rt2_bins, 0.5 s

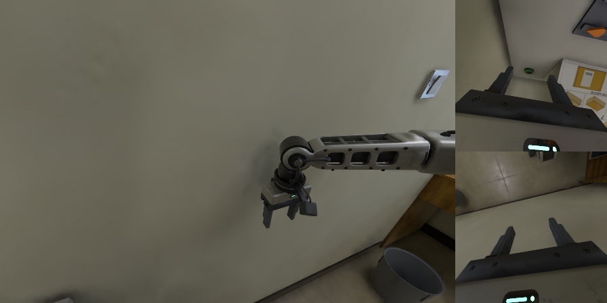R 352 -260 918, 1 0 -100, 0 100 0, 70. L 338 610 884, 1 61 -79, -100 4 2, 70. Base. Camera 126 -30 1281, 84 -29 -47, -32 -95 0

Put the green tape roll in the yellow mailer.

0 128 128 128 128 128 128 92 128 141 126 133 125 135 92 128 128 128
